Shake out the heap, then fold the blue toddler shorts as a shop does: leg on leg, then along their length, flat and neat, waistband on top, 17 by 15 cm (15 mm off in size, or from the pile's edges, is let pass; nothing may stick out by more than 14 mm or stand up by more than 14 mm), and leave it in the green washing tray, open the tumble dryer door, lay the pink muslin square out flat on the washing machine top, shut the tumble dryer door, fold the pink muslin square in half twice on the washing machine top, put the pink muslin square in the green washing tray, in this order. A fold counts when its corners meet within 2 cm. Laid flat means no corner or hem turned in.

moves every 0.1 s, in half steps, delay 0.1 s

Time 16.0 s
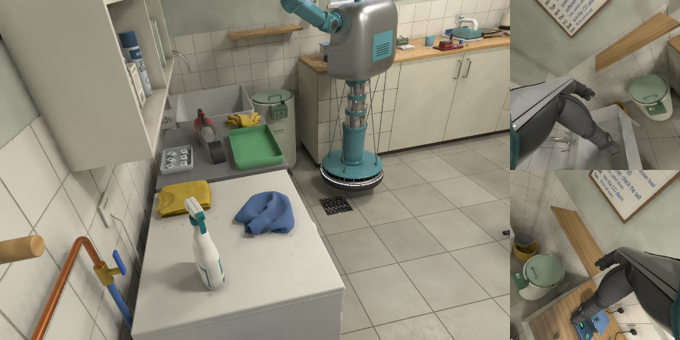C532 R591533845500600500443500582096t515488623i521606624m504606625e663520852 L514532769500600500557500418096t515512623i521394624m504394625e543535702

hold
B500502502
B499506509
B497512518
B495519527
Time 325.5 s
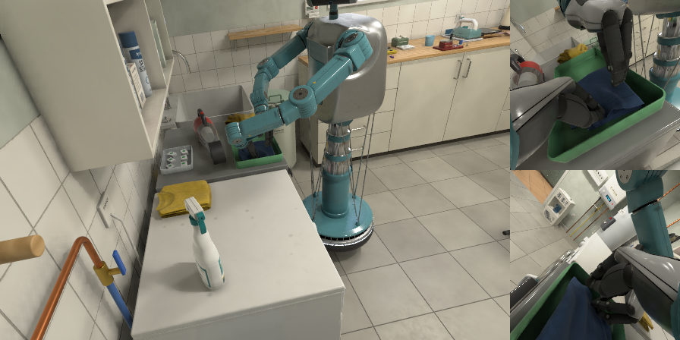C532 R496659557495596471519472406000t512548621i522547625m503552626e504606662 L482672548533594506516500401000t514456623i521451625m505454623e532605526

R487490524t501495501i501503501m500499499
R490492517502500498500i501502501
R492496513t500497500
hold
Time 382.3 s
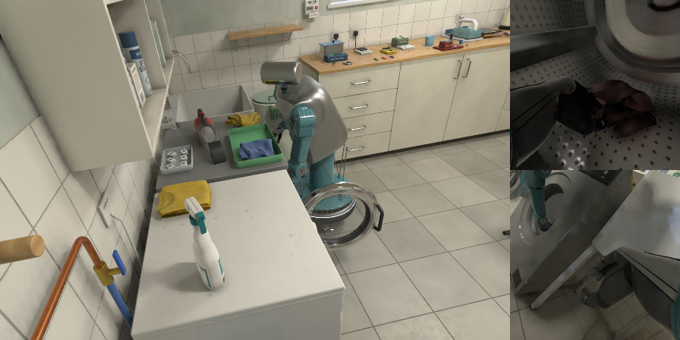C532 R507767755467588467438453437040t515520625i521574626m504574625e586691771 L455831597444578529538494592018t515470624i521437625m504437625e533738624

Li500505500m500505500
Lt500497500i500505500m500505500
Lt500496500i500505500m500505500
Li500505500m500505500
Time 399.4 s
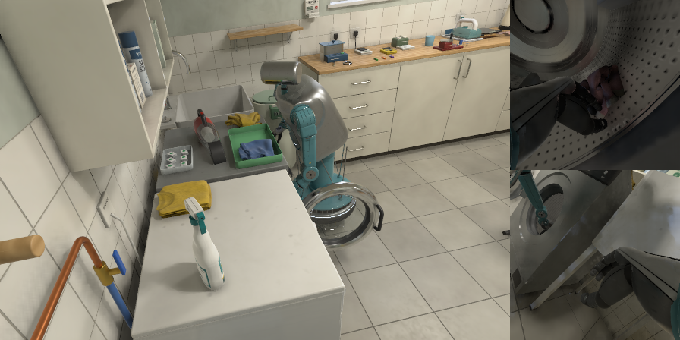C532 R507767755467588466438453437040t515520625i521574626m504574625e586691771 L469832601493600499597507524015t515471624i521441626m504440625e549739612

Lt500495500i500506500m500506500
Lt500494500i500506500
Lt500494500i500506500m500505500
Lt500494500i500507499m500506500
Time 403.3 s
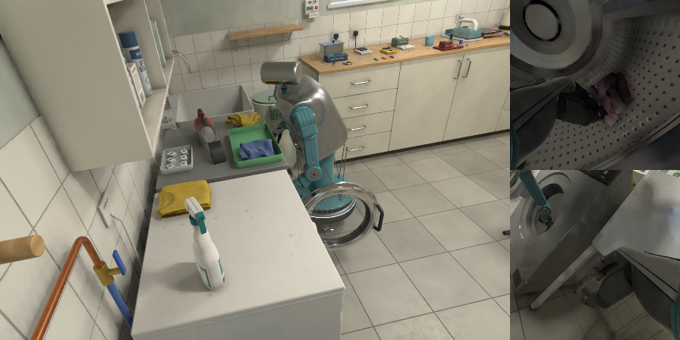C532 R507767754467588467438453437040t515520625i521574626m504574625e586691771 L467825600494600498597507524000t515457624i522448626m504451625e554738611

Lt500498499
Li500503499
Lt500497499
L498500502500502500500t500504500i500496501m500494501
L499500504500504500500t500516500i501485501m500483501
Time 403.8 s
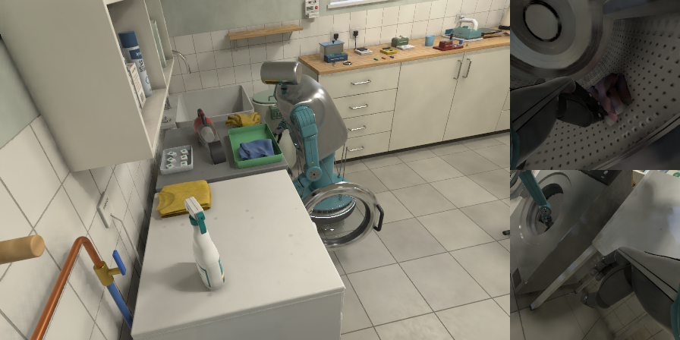C532 R507767755467588467438453437040t515520625i521574626m504574625e586691771 L467825601494600498597507523000t515458624i522448626m504450625e554738611

L497500506500508498500t500523500i501476501m500478501
L495500511500510498500t500521500i499482500m500484500
L492500513502512498500i499488499m500488500
L492498513501514496500
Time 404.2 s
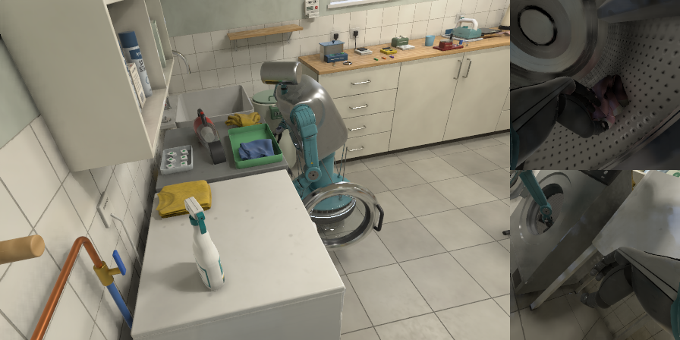C532 R507767755467588466438453437040t515520625i521574626m504574625e586691771 L466825603495600499598505517038t515480624i522426626m504428625e553738608

L492498513499516496500i500498499
L494498515499516496500
L492500515501514496500
L492498513501514496500
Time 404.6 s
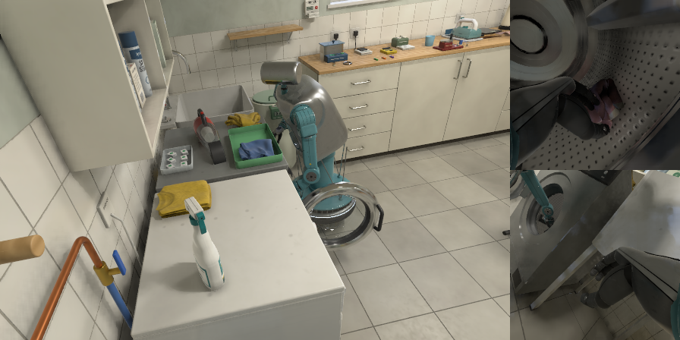C532 R507767755467588467438453437040t515520625i521574626m504574625e586691771 L465824606498600499600502506043t515482624i522424625m504425626e550737603

L493500511502514498500t501499500
L493500511502512498500
L495500509500508498500
L499500506500506498500
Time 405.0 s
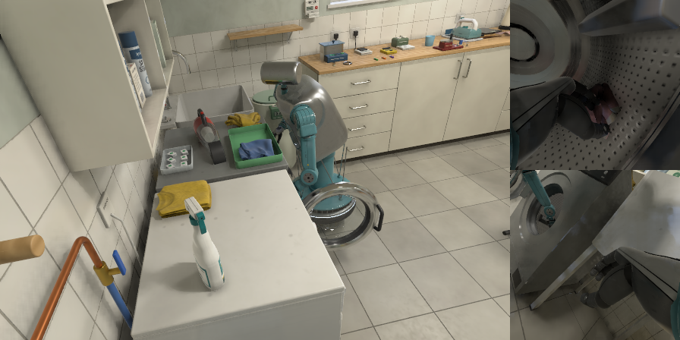C532 R507767754467588467438453437040t515520625i521574626m504574625e586691771 L463824608499600500600501497042t515482624i522424625m504425626e547737599

hold
hold
L500500500
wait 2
L498502502
L498506502
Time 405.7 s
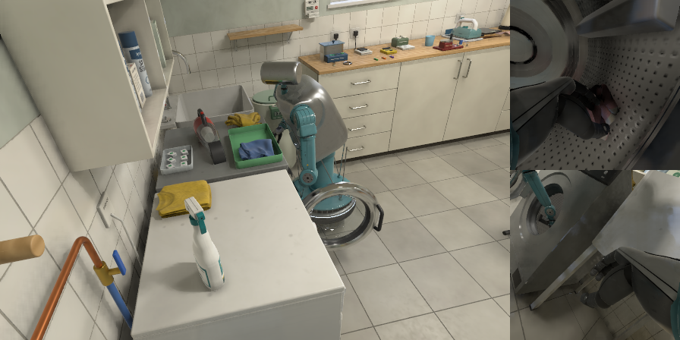C532 R507767754467588467438453437040t515520625i521574626m504574625e586691771 L463824609500600500600500496042t515481624i522424625m504425626e547736598

L498510502
L498514502
L496516503
L494518503
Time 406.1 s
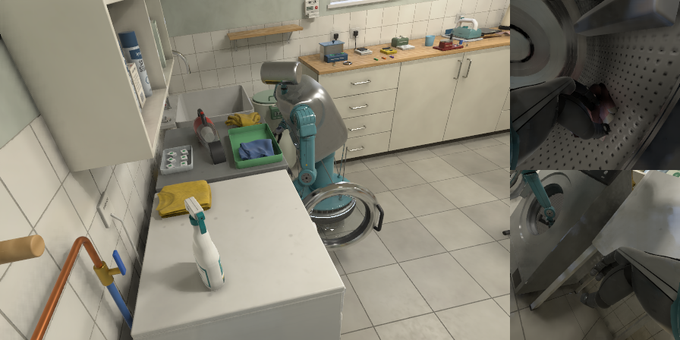C532 R507767755467588467438453437040t515520625i521574626m504574625e586691771 L463827609500600500600500496042t515481624i522424625m504425626e545737599

L494518503
L496516503
L498510500
L498508500
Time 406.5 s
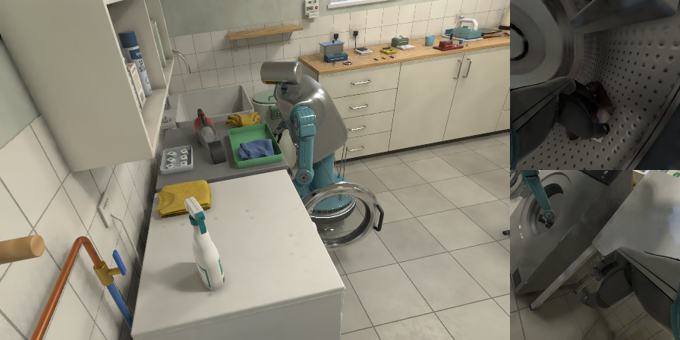C532 R507767755467588467438453437040t515520625i521574626m504574625e586691771 L462830609500600500600500496042t515481624i522424625m504425626e542737601

hold
hold
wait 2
L500502500
L500504500
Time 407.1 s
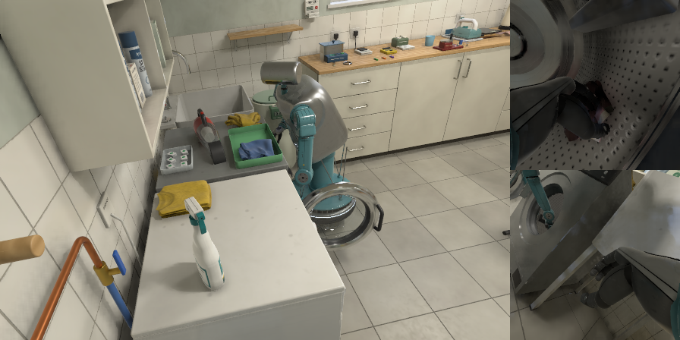C532 R507767755467588467438453437040t515520625i521574626m504574625e586691771 L462831609500600500600500496042t515481624i522424625m504425626e541737601

L500506500
L500506500
L500508500
L500508500i499500500
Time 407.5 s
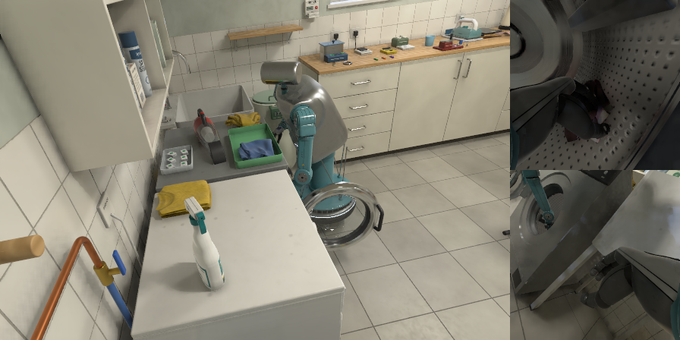C532 R507767755467588467438453437040t515520625i521574626m504574625e586691771 L462832609500600500600500496042t515481624i522425625m504425625e540737601

L500508500
L502508500
hold
hold
Lm500498500
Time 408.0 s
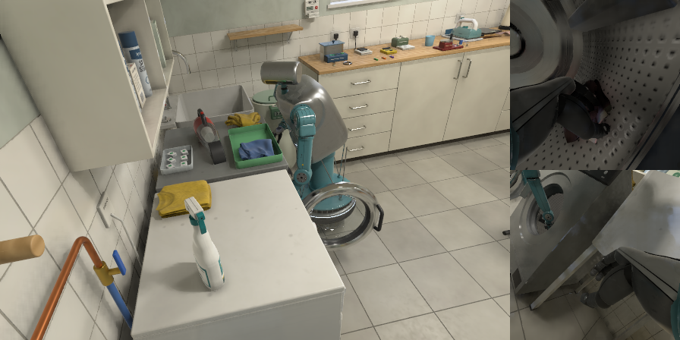C532 R507767755467588466438453437040t515520625i521574626m504574625e586691771 L461832610499600500600501496041t515481624i521426625m504426624e539737602

hold
Lm501497501
hold
Li500498500
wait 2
Lt500495500i500504500m500504500
hold
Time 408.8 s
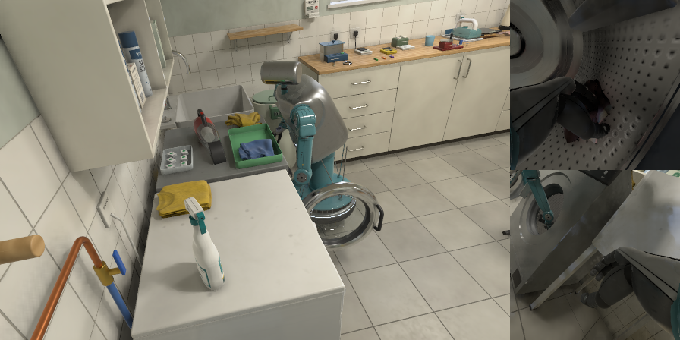C532 R507767755467588466438453437040t515520625i521574626m504574625e586691771 L461832609499600500600501496040t515481624i521426625m505425625e539737602

Lm500504500
Lt500496500i500504500m500504500
Lm500504500
Lt500497500i500504500
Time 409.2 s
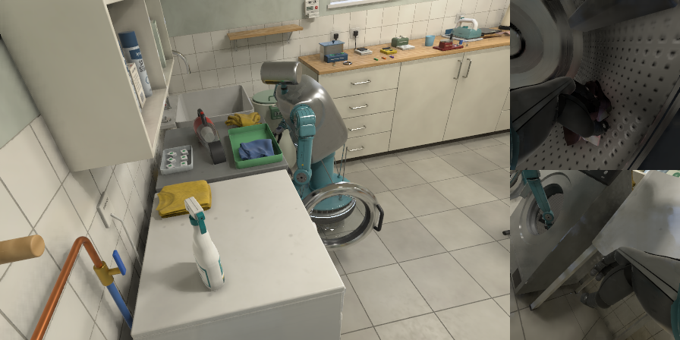C532 R507767755467588466438453437040t515520625i521574626m504574625e586691771 L461832610499600500600501496030t516476624i521430625m504431625e539737602

L506508499t500496500m500504500
Li500503501m500503501
Lt499496500i500503501m500503501
Lt499496500i500504500m500504500
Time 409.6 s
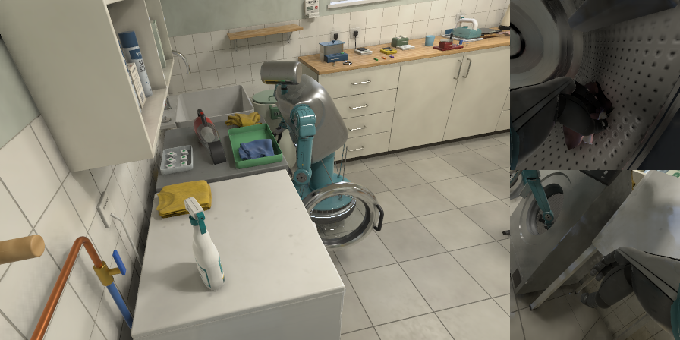C532 R507767755467588466438453437040t515520625i521574626m504574625e586691771 L461832610499600500600501496023t515472624i521434626m504435625e539737602

Lt500496500i500505500m500504500
Lt500496500i500506500m500505500
Lt500495500
Li500505500m500504500
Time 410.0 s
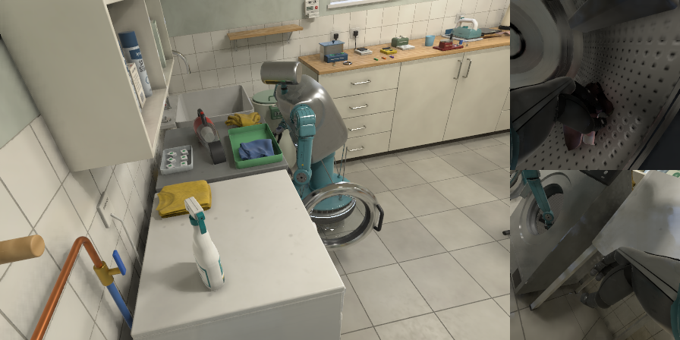C532 R507767755467588466438453437040t515520625i521574626m504574625e586691771 L461832610499600500600501496014t515468625i521439626m504439625e539737602

L506510499t500495500i500506500m500504501
Lt500495500i500506500m500504501
Lt500495500i500506500m500504501
L508508499t500494500i500507500m500505500
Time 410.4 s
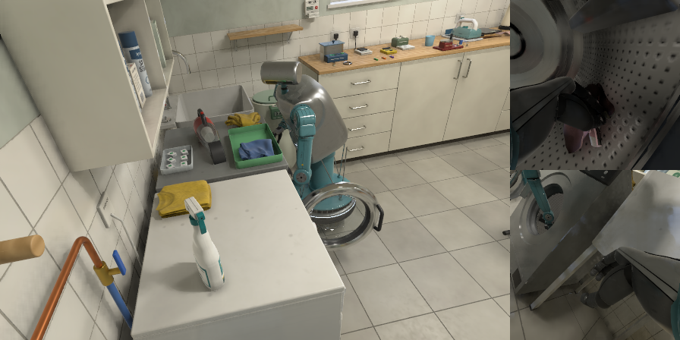C532 R507767755467588466438453437040t515520625i521574626m504574625e586691771 L461832609498600500600502496005t515464625i521445626m504444626e539737602

Lt500493500i500507499m500506500
Lt500492499i500508498m500506499
Lt500496499i500503499m500504500
Lt501483494i499510496m500504497
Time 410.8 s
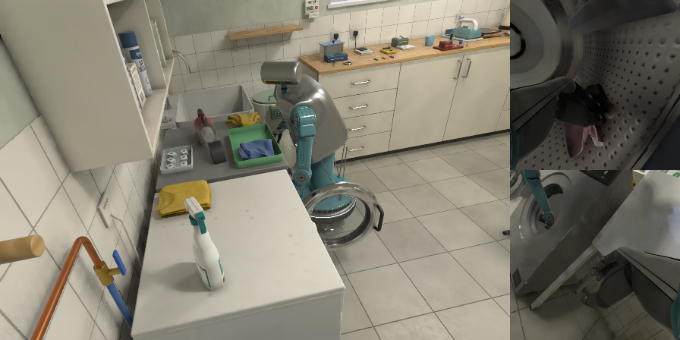C532 R507767755467588466438453437040t515520625i521574626m504574625e586691771 L461832609499600500600501496001t515464626i522448626m504448626e539737602

Lt503471488i498518492m500508495
Lt504461481i497525488m501511493
hold
L506506499t505463482
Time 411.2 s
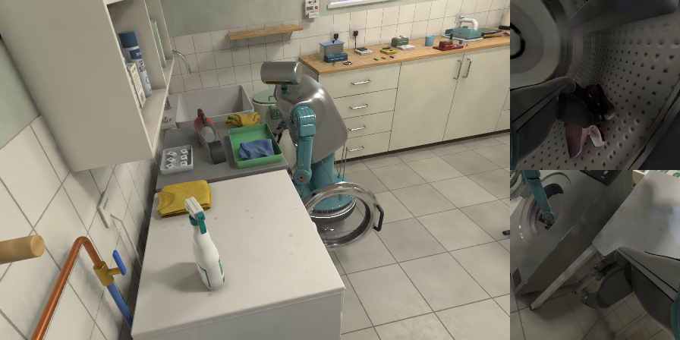C532 R507767755467588466438453437040t515520625i521574626m504574625e586691771 L461832609499600500600501496000t514462626i521449626m505449624e539737602

hold
Lm499510495
L504508499
hold
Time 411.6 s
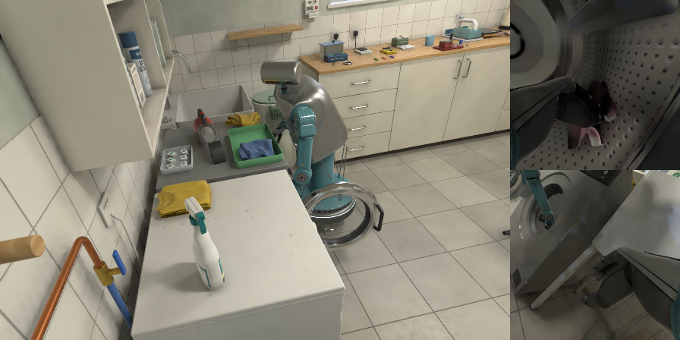C532 R507767755467588466438453437040t515520625i521574626m504574625e586691771 L461832609499600500600501496000t513462625i521450626m504449624e539737602

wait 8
L504506499
hold
hold
hold
hold
hold
L502500500500500500500
L506498499500498500500
L506494497500496500500
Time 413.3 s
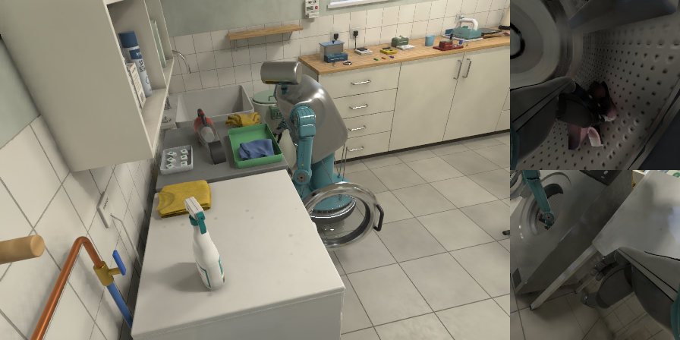C532 R507767755467588467438453437040t515520625i521574626m504574625e586691771 L461832610499600500600501496000t513462625i521450626m504449624e540737602

L504486497500496502500
L502480498501496504500
L501474496501494504500
L504474497501492504500
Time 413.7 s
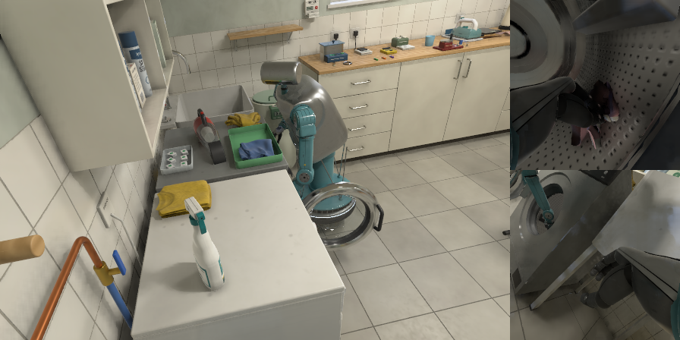C532 R507767754467588467438453437040t515520625i521574626m504574625e586691771 L462829609497600500600503499000t513462625i521450625m504449624e545737602

L504474497499492504500
L504478497499494504500
L502480498501494504500
L500484498
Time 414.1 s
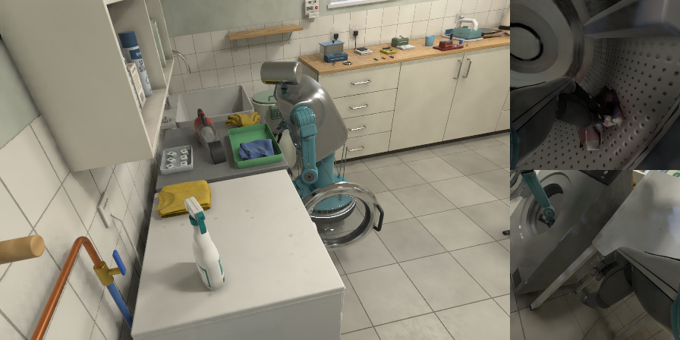C532 R507767755467588467438453437040t515520625i521574626m504574625e586691771 L463824608495600500600505504000t513462625i521451625m504449624e550738604

L502490500
hold
L500498500
hold
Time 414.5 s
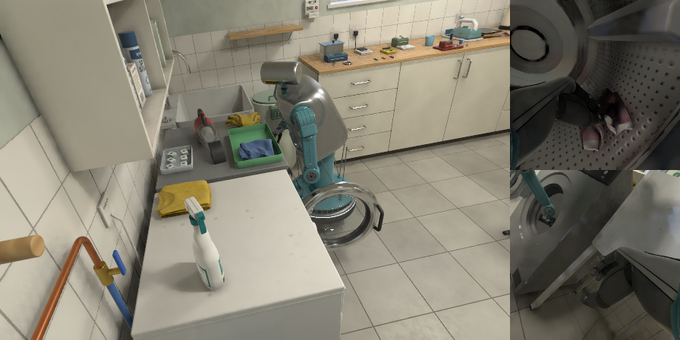C532 R507767755467588467438453437040t515520625i521574626m504574625e586691771 L463822608494600500600506506000t513462625i521451625m504449624e551738604

L500500500500498500500
hold
hold
hold
L500494500498500502500
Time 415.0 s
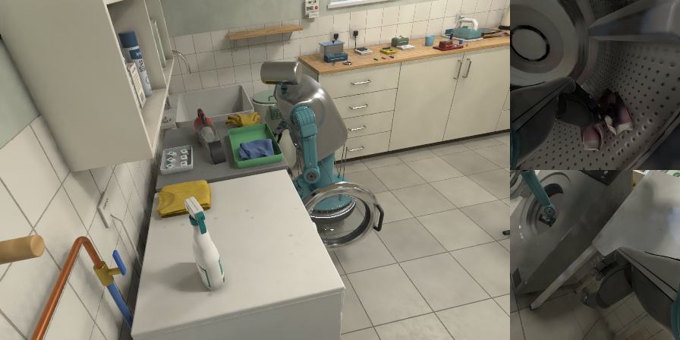C532 R507767754467588467438453437040t515520625i521574626m504574625e586691771 L463822608494600500600506507000t513462625i521451625m504449624e551738605

L500486500499498504500
L502478500499494506500
L506470499499492508500
L508464499499490510500
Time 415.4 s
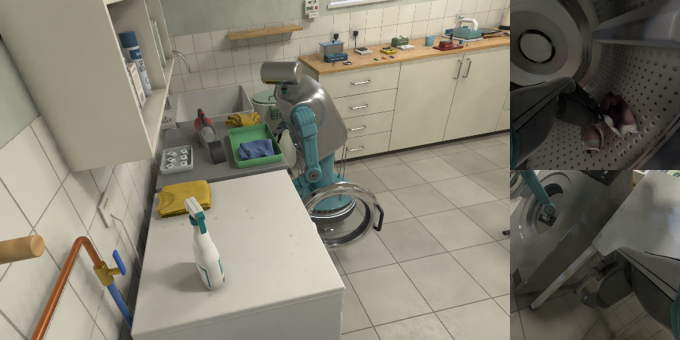C532 R507767755467588467438453437040t515520625i521574626m504574625e586691771 L463817608490599499599510510000t513462625i521451625m504449624e555738608

L510458499499490510500
L512458498497490510500
L516458498497492510500
L520460497497492508500
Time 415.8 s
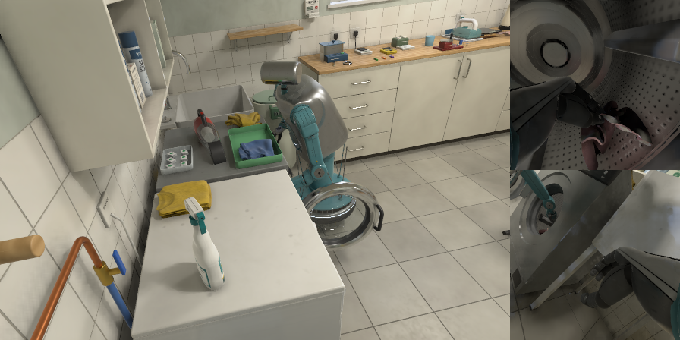C532 R507767755467588467438453437040t515520625i521574626m504574625e586691771 L465808608483598497597518516000t513462625i521451625m504449624e564737613

L524462499499494508500
L528464500499494508500
L530466500499496506500
L532468500497496506500
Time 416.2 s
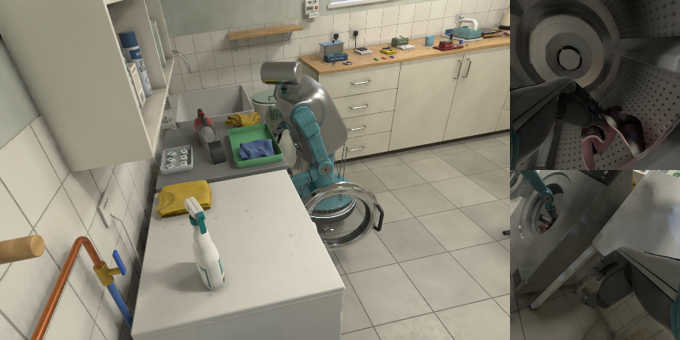C532 R507767755467588466438453437040t515520625i521574626m504574625e586691771 L471800607477597495595523520000t513462625i521451625m504449624e572734617

L534472501499496506500
L533476502499496504500
L528478500499496504500
L520484499
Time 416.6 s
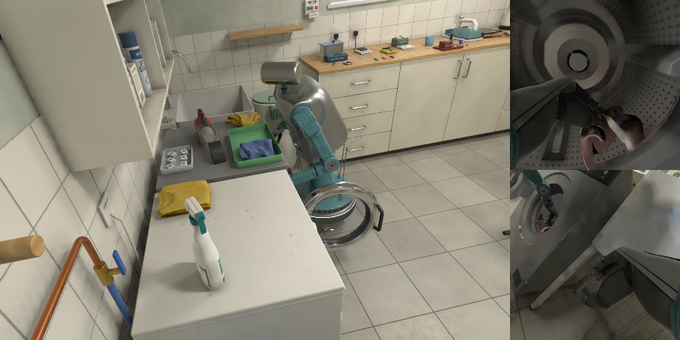C532 R507767754467588467438453437040t515520625i521574626m504574625e586691771 L477795607474596493594527522000t513462625i521451625m504449624e580730621

L514490500
L508494501500500502500
hold
hold
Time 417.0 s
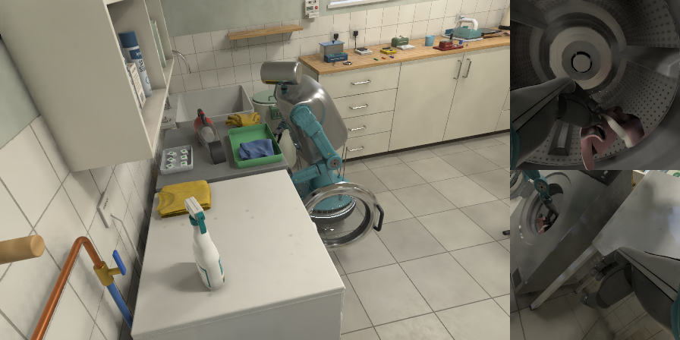C532 R507767755467588467438453437040t515520625i521574626m504574625e586691771 L479793608473596493593528523000t513462625i521451625m504449624e583729621

hold
hold
hold
hold
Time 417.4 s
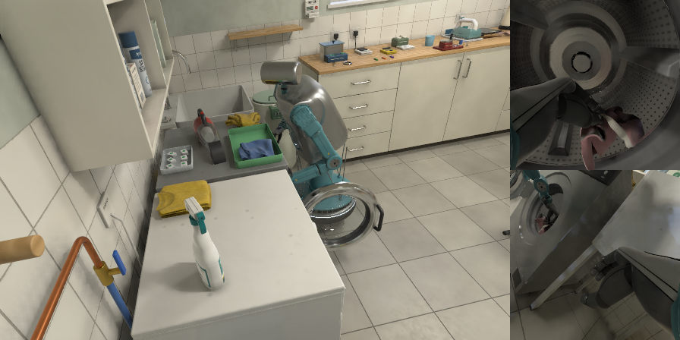C532 R507767755467588467438453437040t515520625i521574626m504574625e586691771 L479793608473596493593528523000t513462625i521451625m504449624e583729621

hold
hold
B499500500
B492500500
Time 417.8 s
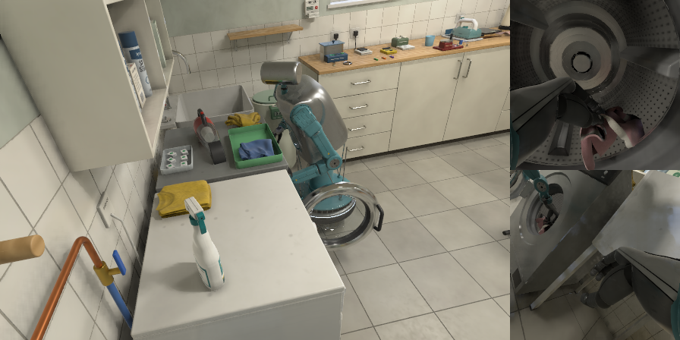C532 R507767755467588467438453437040t515520625i521574626m504574625e586691771 L479793608473596493593528523000t513462625i521451625m504449624e583729621

B480500500
B466500499
B454500499
B445501499
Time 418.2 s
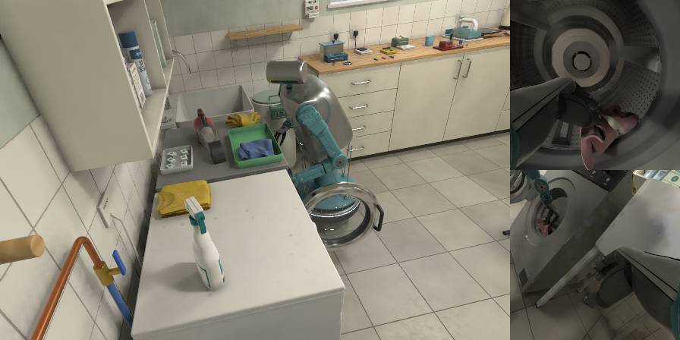C532 R520767757467588467438453437040t515520625i521574626m504574625e599691774 L492793610473596494593528523000t513462625i521451625m504449624e596729624

B440501499
B440501499
B444500500
B451500500
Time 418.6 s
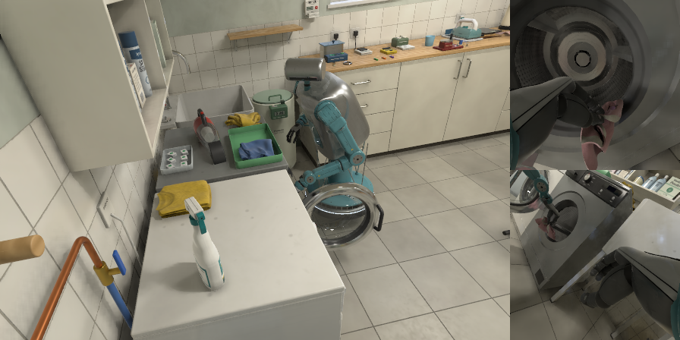C532 R546767761467588467437453438040t515520625i521574626m504574625e625691778 L518793614473596494593528522000t513462625i521451625m504449624e621729628

B461500499
B474500499
B488500500
hold
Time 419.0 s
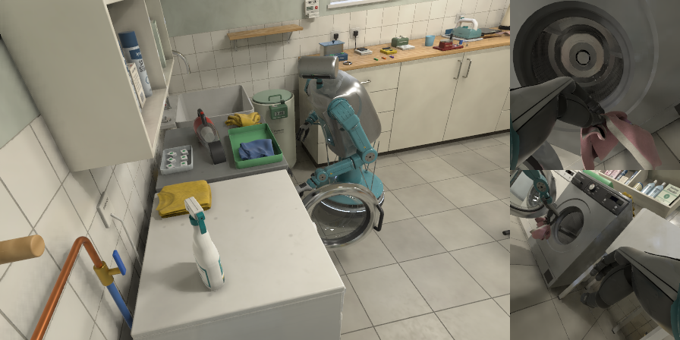C532 R558767763467588467437453438040t515520625i521574626m504574625e638691780 L530793616472596494593528522000t513462625i521451625m504449624e633729630

hold
hold
hold
hold
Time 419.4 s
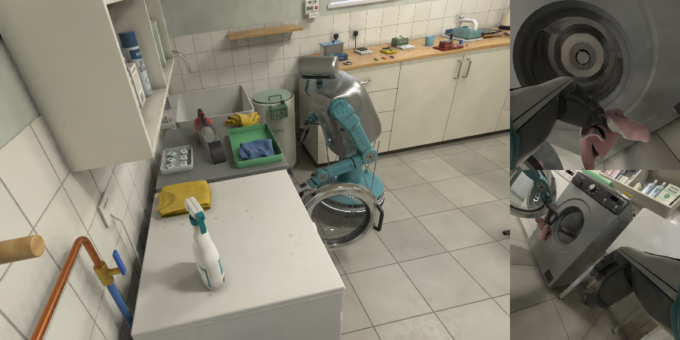C532 R558767763467588467437453438040t515520625i521574626m504574625e637691780 L530793616473596494593528522000t513462625i521451625m504449624e633729630

hold
hold
hold
hold
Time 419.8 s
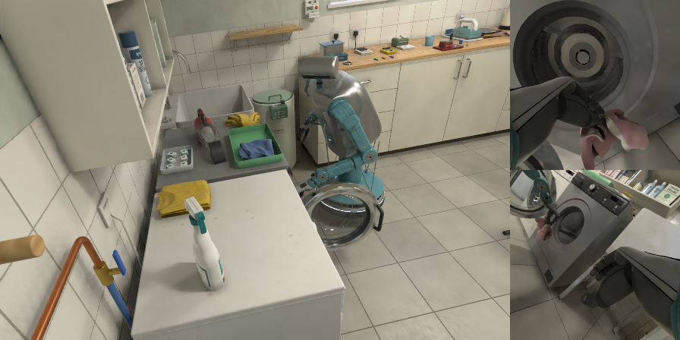C532 R558767763467588467437453438040t515520625i521574626m504574625e637691780 L530793616473596494593528522000t513462625i521451625m504449624e633729630

hold
R500496500 L500496500
R500490500e506504485 L500488500e500492502
R500482500e511504478 L498480500e501484504
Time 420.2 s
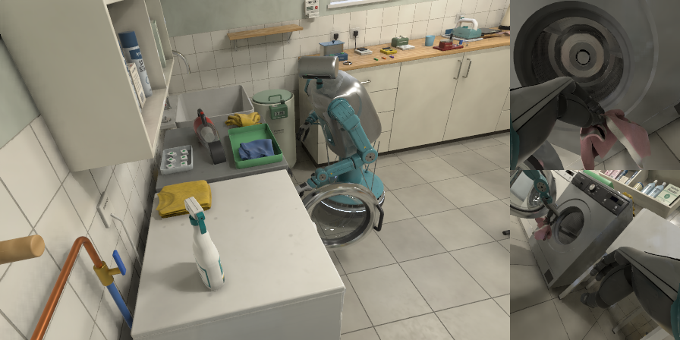C532 R558766763467588467437453438040t515520625i521574626m504574625e638691779 L530792616473596494593528522000t513462625i521451625m504449624e633728630

R500474500500500502500e512498482 L500474500e501478504
R498468500e511490488 L500468500500500502500e502474502
R498462500e511484490 L500460500e502468502
R500456500e513478492 L500454500e502464502
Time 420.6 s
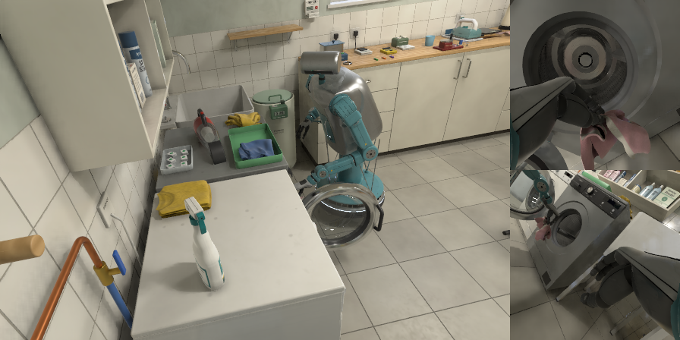C532 R558760763466588467438453438040t515520625i521574626m504574625e640689775 L529785616472596494593529522000t513462625i521451625m504449624e634723630

R500450500e515472494 L500448500e504462501
R500446500e516470496 L500446500e504462501
R500448500e514470498 L500448500e504462501
R500452500e512470500 L500452500e502464500
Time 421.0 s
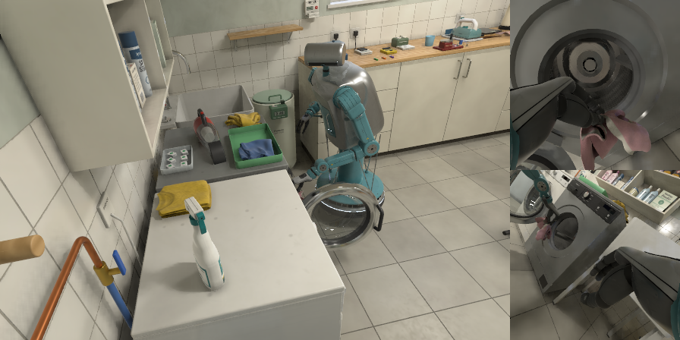C532 R558749763466588467438453438040t515520625i521574626m504574625e643683775 L529774616472596494593529522000t513462625i521451625m504449624e635715630

R500456500e510472501 L500456500e502464500
R500456500e510470503 L500456500e502464500
R500460500e508472503 L500458500e500464502
R502458500e508472503 L500458500e500464502
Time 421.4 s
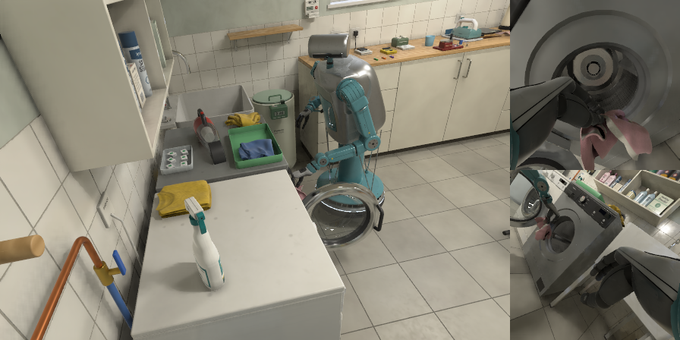C532 R558739763466588467438453438040t515520625i521574626m504574625e645677775 L529765616472596494593529522000t513462625i521451625m504449624e635707630

R500458500e508472501 L500460500e500464500
R500460500e506472503 L500460500e500464500
R500462500e506472503 L500460500e500464500
R500460500e506470503 L500460500e500464502
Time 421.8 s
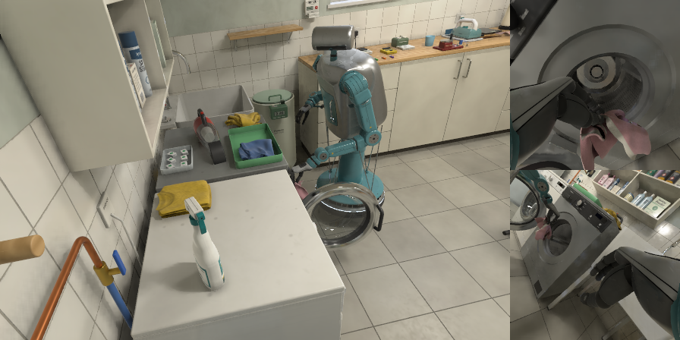C532 R558731763467588467438453438040t515520625i521574626m504574625e647671775 L529756616472596494593529522000t513462625i521451625m504449624e635700631

R500456500e506470503 L500456500e502462500
R500456500e506468503 L500456500e500462500
R500458500e506468503 L500458500e500462500
R500460500e505470503 L500460500e500462502
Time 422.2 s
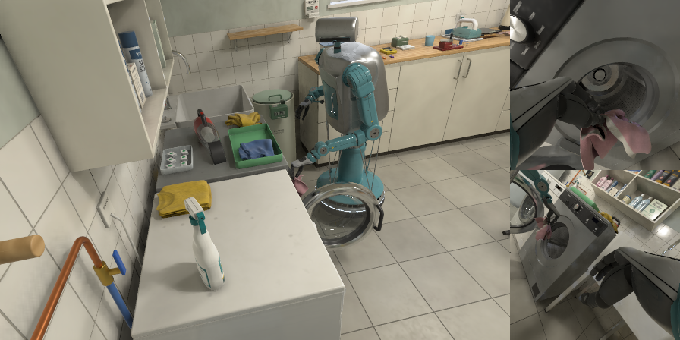C532 R558722763466588467438453438040t515520625i521574626m504574625e648665776 L529747616472596494593529522000t513462625i521451625m504449624e636692631

R500460500e505470503 L500460500e500462502
R500460500e505468503 L500460500e500462502
R500456500e506468503 L500456500e500460500
R500456500e505466503 L500458500e500460500
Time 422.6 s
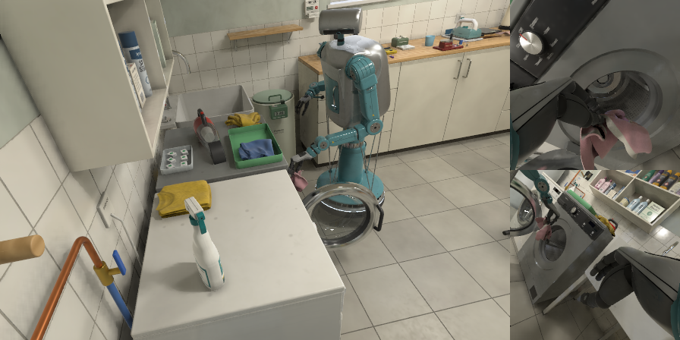C532 R558713763467588467438453438040t515520625i521574626m504574625e650658777 L529738616472596494593529522000t513462625i521451625m504449624e636684631

R500456500e505466503 L500456500e500460500
R500460500e505468503 L500458500e500460502
R500458500e505466503 L500458500e500460502
R500460500e505466503 L502462500e500460502
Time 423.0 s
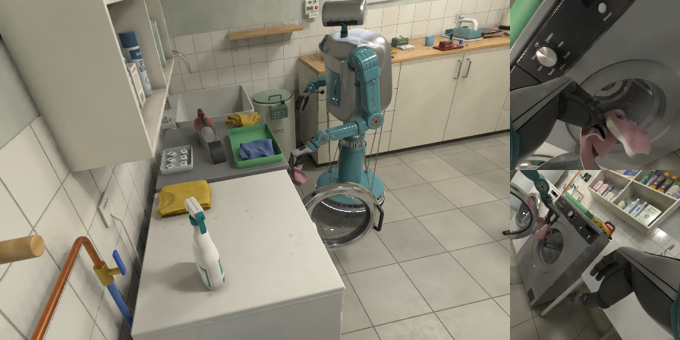C532 R558704763466588467438453438040t515520625i521574626m504574625e650651778 L529730616472596494593529522000t513462625i521451625m504449624e636675631

R500460500e504466501 L502460500e500460500
R500460500e502466502 L500460500e500460500
R500456500e504464501 L500458500e500458500
R500456500e504464501 L500456500e500458502
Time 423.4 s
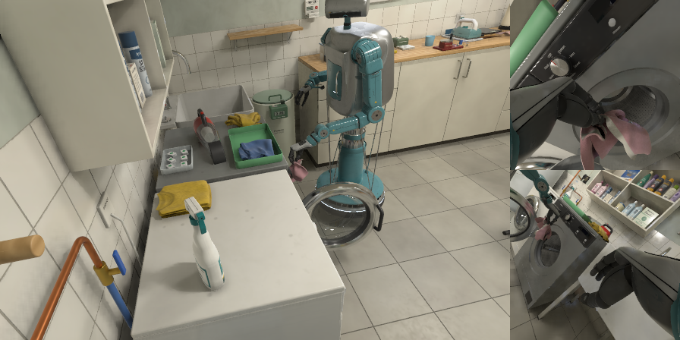C532 R558696763466588467438453438040t515520625i521574626m504574625e651644778 L529721616472596494593529522000t513462625i521451625m504449624e636667631

R502458500e504464501 L500456500e500458502
R502458500e503464504 L500458500e500458500
R500458500e503464504 L502460500500500498500e500458500
R500458500e502464502 L502460500e500458502
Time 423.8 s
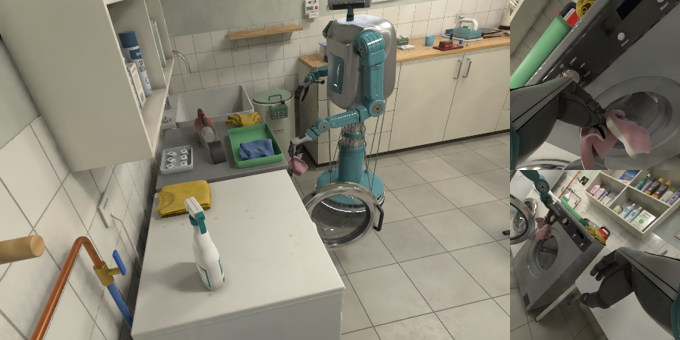C532 R558687763467588467438453438040t515520625i521574626m504574625e652636779 L529712616472596494593529522000t513462625i521451625m504449624e636658631

R500460500e500466502 L500462500e498458502
R500466500e500466500 L500466500e498458502
R500472500500500498500e498468500 L500472500e498460502
R500478500e498476498 L500478500e498470502
